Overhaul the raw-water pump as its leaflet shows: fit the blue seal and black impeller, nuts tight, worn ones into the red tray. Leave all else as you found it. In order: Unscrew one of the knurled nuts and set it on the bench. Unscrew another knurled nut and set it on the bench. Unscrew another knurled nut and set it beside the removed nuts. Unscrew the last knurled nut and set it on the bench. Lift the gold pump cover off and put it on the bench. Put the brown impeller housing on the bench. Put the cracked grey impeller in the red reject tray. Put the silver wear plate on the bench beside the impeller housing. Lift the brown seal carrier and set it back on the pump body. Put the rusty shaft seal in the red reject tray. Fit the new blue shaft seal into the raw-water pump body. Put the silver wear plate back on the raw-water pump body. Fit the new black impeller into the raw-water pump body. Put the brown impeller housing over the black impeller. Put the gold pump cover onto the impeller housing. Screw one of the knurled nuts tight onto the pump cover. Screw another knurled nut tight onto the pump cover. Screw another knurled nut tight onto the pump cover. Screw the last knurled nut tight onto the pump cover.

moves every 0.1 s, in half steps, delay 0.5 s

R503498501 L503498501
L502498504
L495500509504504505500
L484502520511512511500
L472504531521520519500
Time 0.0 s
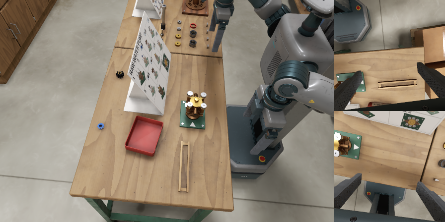C557 R559671460500600500501500600128e566619544 L578669343500600500499500400128e657616315

L461502542530526526500
L451498553536532535500e493582453
L444490562541536541500e489592453
L442478569543538545500
L445468571541538548500
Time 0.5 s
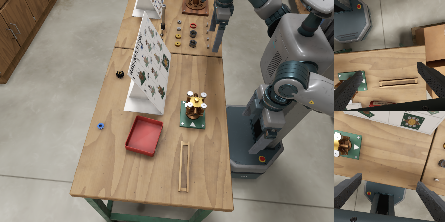C557 R559671460500600500501500600128e566619544 L577670344497600504495503400128e657620313

L451460566540534549500
L460456560536530546500
L469456550531524539500
L479462537524518531500
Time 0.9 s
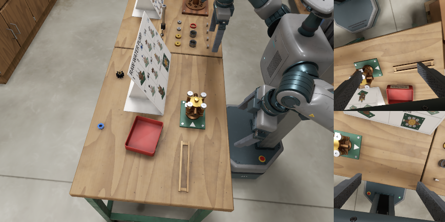C557 R559671460500600500501500600128e566619544 L567669354478593529471523407128e656634305

L488472524516512522500
L495484515509506511500
hold
L502496504
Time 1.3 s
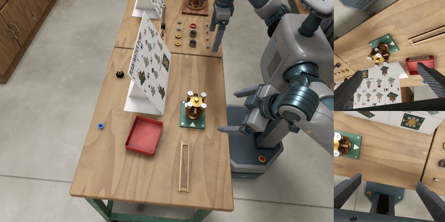C557 R559671460500600500501500600128e566619544 L559664363465579551450530419128e652651299

hold
hold
hold
hold
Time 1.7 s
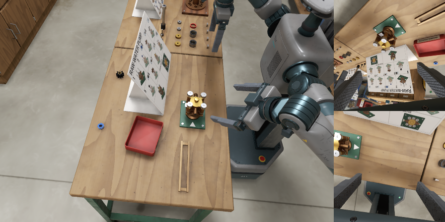C557 R559671460500600500501500600128e566619544 L557659367460569560441531425128e650657297

L505496502
L506496504
hold
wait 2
B500501500
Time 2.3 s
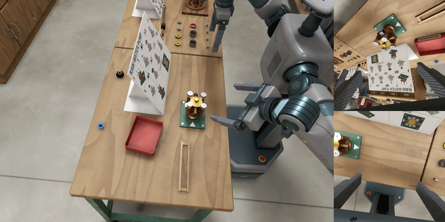C557 R559671460500600500501500600128e566619544 L557659367460569560441531425128e650658297

B503509500
B507522500
B512536500
B515547500
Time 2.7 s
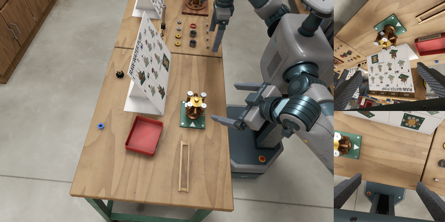C557 R559671460500600500501500600128e566619544 L557659367460569560441531425128e650658297

R500500494 B516551500
B515547500
B513538501
B508525501
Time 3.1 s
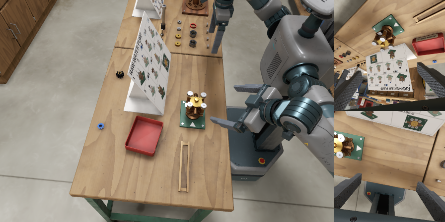C557 R556671450500600499501501600128e563619535 L554659357459569560441530425128e647658289

hold
hold
hold
hold
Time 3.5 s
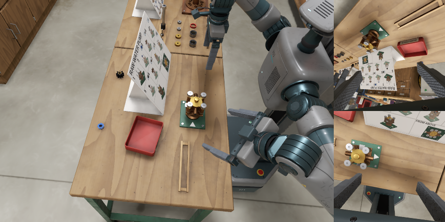C557 R549672429500600501501499600128e556619515 L547660335460569560441531425128e641658269

hold
hold
hold
hold
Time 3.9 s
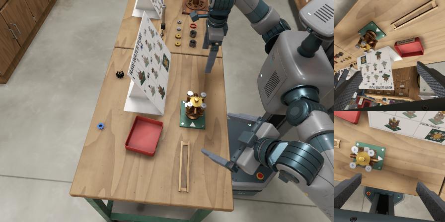C557 R549671431500600500501500600128e556619514 L548659337459569560441530425128e640657266

hold
hold
hold
R499518483500526500460 L499522503485500491460
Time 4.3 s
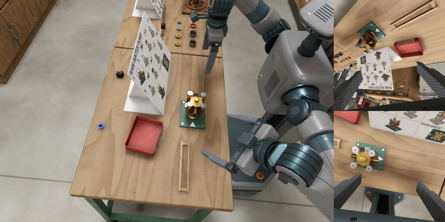C557 R549672429500600500501500600128e555619513 L547659335460569560441531425128e640658266

R500538463500554500460 L497544503470500480460
R496562439500588500460e497486441 L493564505458500472460
R494576422500608500460e499482425 L491574504453500470477
R494576422499606503460 L488580503453500470500
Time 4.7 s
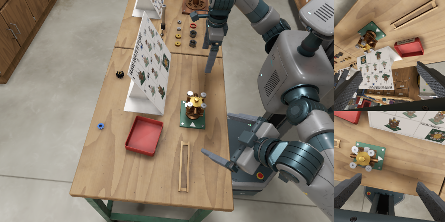C557 R549672429500600500501500600127e555619513 L547659336460569560442531425128e640658266

R495564431499588503485 L490582502453500470500
R498540458499556503500 L490580502453500470500
R500520480498528501500 L493576503454500472500
L493570503454500472500
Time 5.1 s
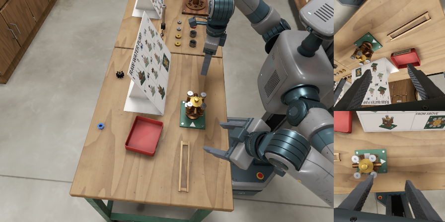C557 R548682419501600501548499587035e555617505 L546670336472586542446522419069e640637272

L494560500456500473500
L496540500468500481500
hold
hold
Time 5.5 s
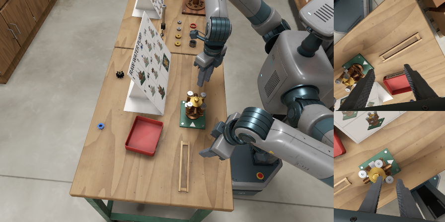C557 R547689411500600501573499568033e555615496 L544682336487597520448511415069e629617285

hold
L503498503500500500500
L502498504
hold
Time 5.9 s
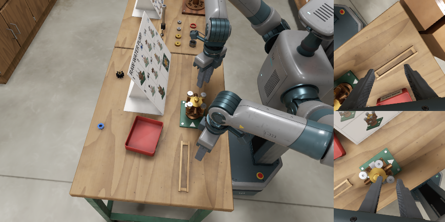C557 R547689412500600500574500567033e555616496 L542691336500600500449500414069e617606296

hold
R503498503
R504496505 L501496502
hold
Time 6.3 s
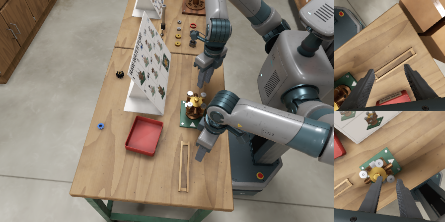C557 R547689411500600500574500568033e555615496 L543691336500600500449500414069e617605297

hold
hold
L503498501
hold
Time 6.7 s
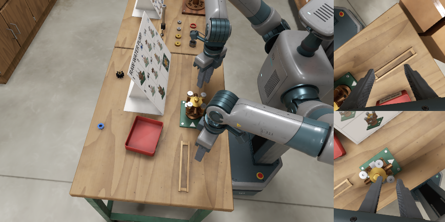C557 R547689412500600500574500568033e555615496 L542691335500600500449500414069e617606297

L506506500
L514518496
L519532494
L523538493
L521532493
L514520498
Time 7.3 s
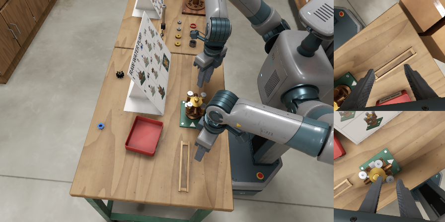C557 R548689412500600500574500568033e555615496 L542691335500600500449500414069e616606297

hold
L503500503
hold
hold
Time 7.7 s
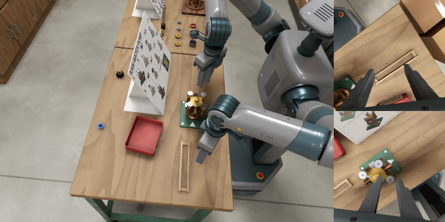C557 R548689412500600500574500568033e555615496 L545697334500600500449500414069e618608294

hold
hold
R513520495500504500500
R524544490500510500500
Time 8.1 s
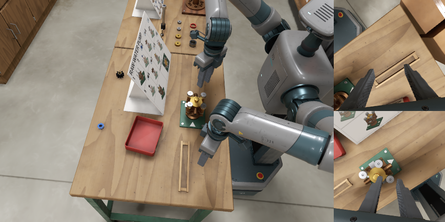C557 R548689412500600500574500568033e555615496 L546698334500600500449500414069e618609293

R526574489500514500500e488516481
R518590492498518501500
R510586498498516501500
R505570502500512500500
R503542503
hold
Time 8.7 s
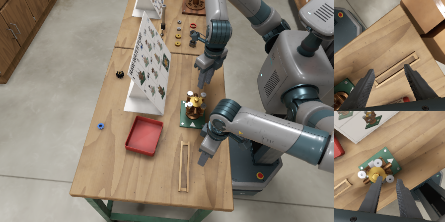C557 R549693411500600500576500565033e554617494 L546698334500600500449500414069e618609293

R503504501
hold
R503500501498500501467
hold
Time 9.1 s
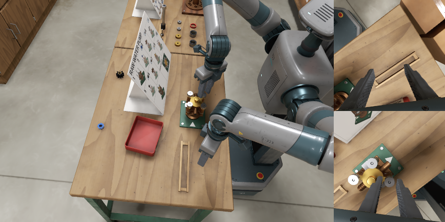C557 R551708410500600500581500558033e552620492 L546698334500600500449500414069e618609293

hold
hold
hold
hold
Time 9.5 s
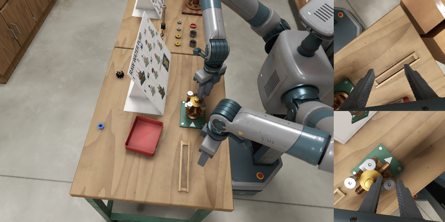C557 R551708410500600500581500558024e551621492 L546698334500600500449500414069e618609293

hold
hold
R503498501
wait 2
R503498501500454500500
R503498501500408500500e478538505
R503498501500372500500
R503498501500360500500
R503498501500356500500e469558504
R503498501500356500500
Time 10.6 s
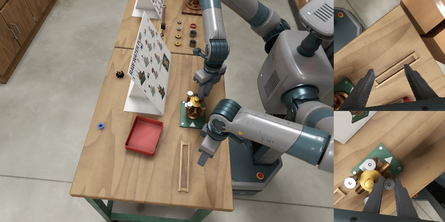C557 R551708410500600500574500568024e551622493 L546698334500600500449500414069e618609293

R503498501500354500500
R503498503500362500510e477554501
R503498503500402500503
R502498499500446500500
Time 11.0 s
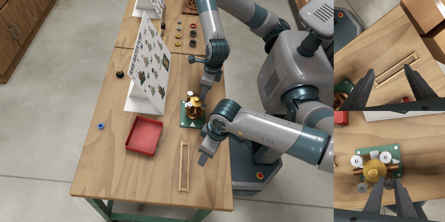C557 R551708410500600500503500600024e546630494 L546698334500600500449500414069e618609293

R493500483
R482498468
R474498480
R481498501
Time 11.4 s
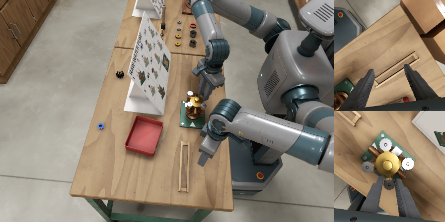C557 R551708410499600500441500581034e543638494 L546698334500600500449500414069e618609293

R512498534
R545498557e505490550
R557498543e507486532
R541498515e504488500
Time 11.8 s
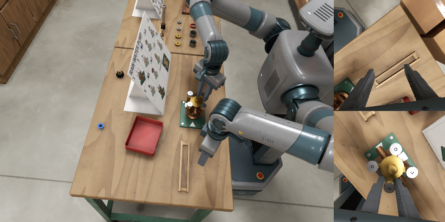C557 R548708407500600500434500575027e542640491 L546698334500600500449500414069e618609293

R498498475e499500466
R461498449e495510446
R448498459e494514466
R465500489499500498500
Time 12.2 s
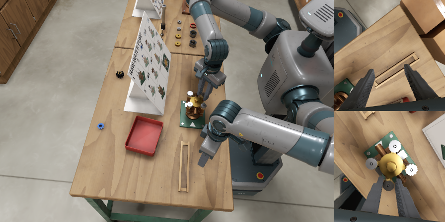C557 R553708412499600499434500575027e542639497 L546698334500600500449500414069e618608293

R508498529
R543498556
R555496544
R540496514
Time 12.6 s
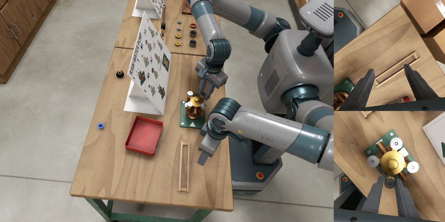C557 R548708407500600500434500575027e542639492 L546698334500600500449500414069e618609293

R497498473
R461498447e496506448
R449500461
R465500489
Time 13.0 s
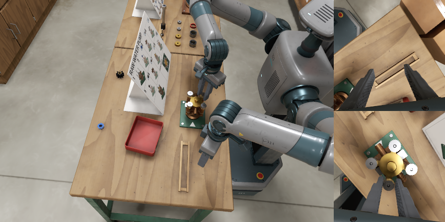C557 R554708412500600500434500575027e542639497 L546698334500600500449500414069e618609293

R508498529
R543498556
R555496544
R540496514
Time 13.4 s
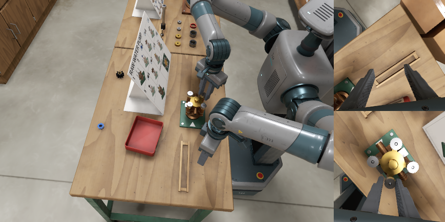C557 R548708407500600501434500575027e542639491 L546698334500600500449500414069e618609293

R497498473
R461498447e496506448
R449500461
R465498489
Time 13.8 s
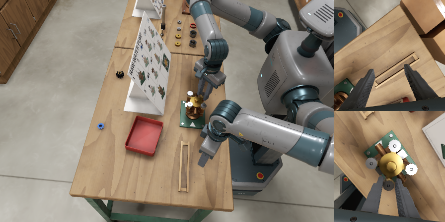C557 R553708412500600500434500575027e542639497 L546698334500600500449500414069e618609293

R508498529
R543498556
R554498542
R540498514
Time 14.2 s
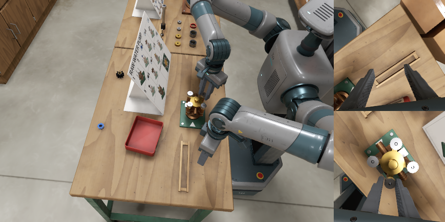C557 R549708408500600501434499576028e542639491 L546698334500600500449500414069e618609293

R497498473
R461498449e496506448
R449498461e495510467
R465498489e497508497
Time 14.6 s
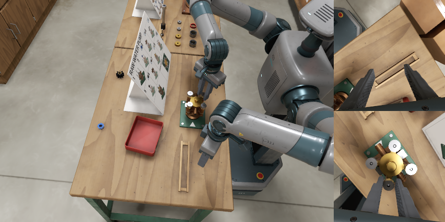C557 R553708412500600500434500575027e542639497 L546698334500600500449500414069e618608293

R506498530e500502532
R543498556e505494548
R557498543e505490533
R540498514
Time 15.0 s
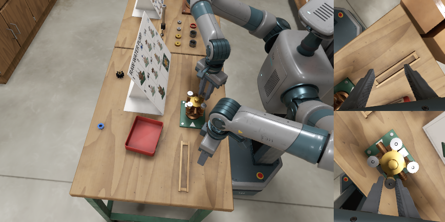C557 R548708407500600500434500575027e542639491 L546698334500600500449500414069e618609293

R498498475
R461498447
R448498459
R463498489
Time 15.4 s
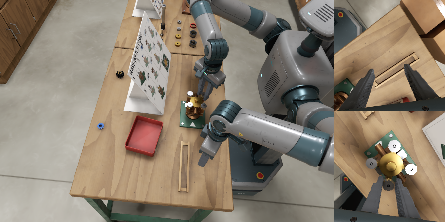C557 R553708412500600500434500575027e543638497 L546698334500600500449500414069e618608293

R508498529
R545498555e506492552
R557498543e508486534
R540498514
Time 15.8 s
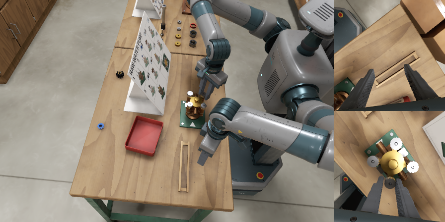C557 R549708408500600501434499576028e542639491 L546698334500600500449500414069e618609293

R498498475
R461498447
R448498459
R463498489
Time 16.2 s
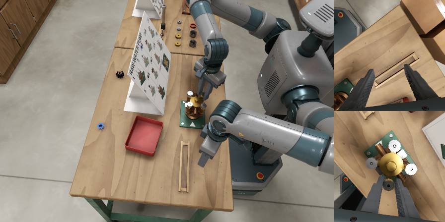C557 R554708412500600499434500575027e543639497 L546698334500600500449500414069e618609293

R506498530
R543498556
R556498542e507486532
R540498514
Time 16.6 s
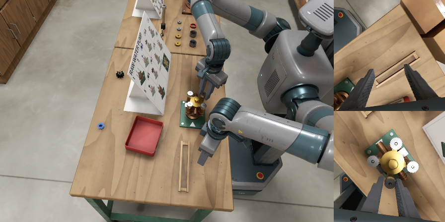C557 R548708407500600501434500575027e542639491 L546698334500600500449500414069e618609293

R497498473
R461498447
R449498461
R464498487
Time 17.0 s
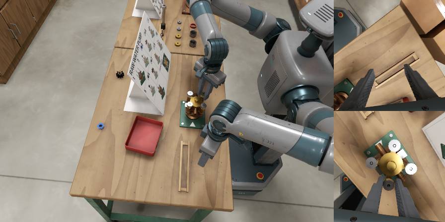C557 R553708412500600500434500575027e542639497 L547698334500600500449500414069e618608293

R499498513
R524498527
R528498521
R518498512
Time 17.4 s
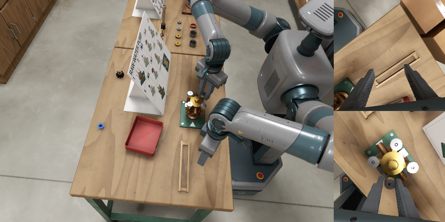C557 R549707407500600501434500575028e542639491 L546698334500600500449500414069e618609293

hold
hold
R503498501500500500473
hold
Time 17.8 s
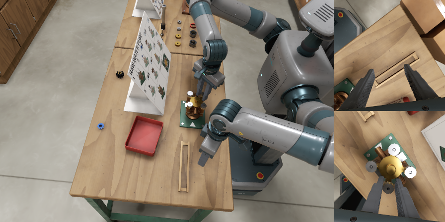C557 R551707410500600500434500575027e542639494 L546698334500600500449500414069e618609293

hold
hold
hold
R503496501
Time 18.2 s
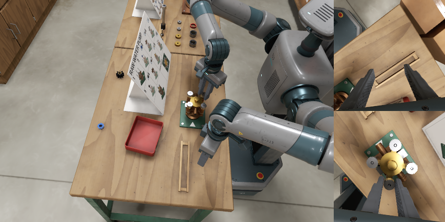C557 R551707410500600500434500575024e542639494 L546698334500600500449500414069e618609293

R503492501
hold
R503492503
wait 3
R503472503500508500500
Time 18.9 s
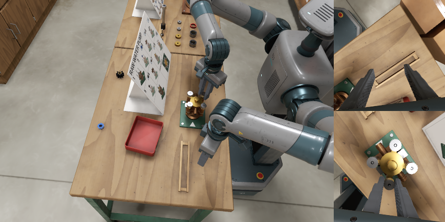C557 R551707409500600500434500575024e542639494 L546698334500600500449500414069e618609293

R503446507500518500500e515464505
R509430527500532500500e523450525
R514438550500542500500e527450549
R520478574500546500500
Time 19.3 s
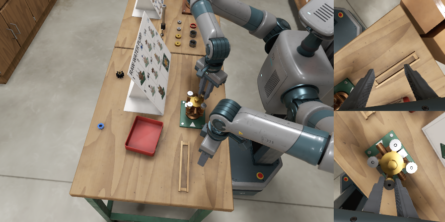C557 R551706410500600500434500575024e543638494 L546698334500600500449500414069e618609293

R521524587500548500500
R519572583500548500500
R517602571500548500500e494538563
R516620558500548500500e489546546
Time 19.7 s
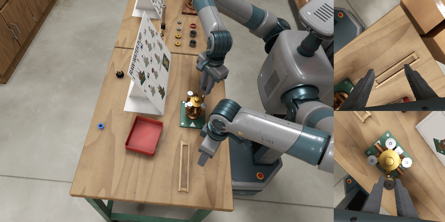C557 R552697414500600500449500586024e546631498 L546698334500600500449500414069e618609293

R515626546500550500500e483552533
R512626534499550498500e481556517
R508620525499548498500
R506596515500536500500
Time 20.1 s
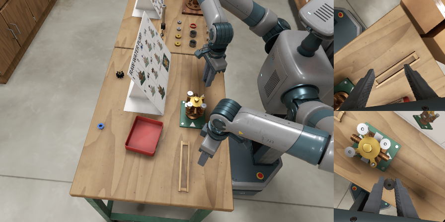C557 R555706426499600500472500596024e547633510 L546698334500600500449500414069e618609293

R505568507500524500500
R503538503500514500500
hold
hold
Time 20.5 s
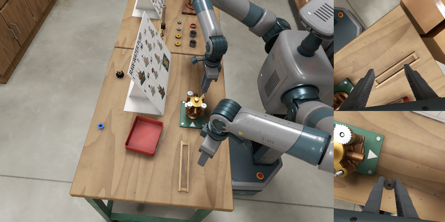C557 R556727432500600500500500600024e544641514 L546698334500600500449500414069e618609293

hold
hold
R501500502500500500510
R501500502500500500507
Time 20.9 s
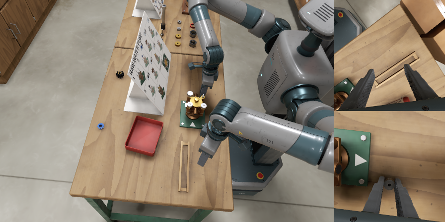C557 R556736433500600500511500599024e542647514 L546698334500600500449500414069e618609293

hold
R503498501
R503482501501504502500
R503454501501510502500
R502420499500518500500
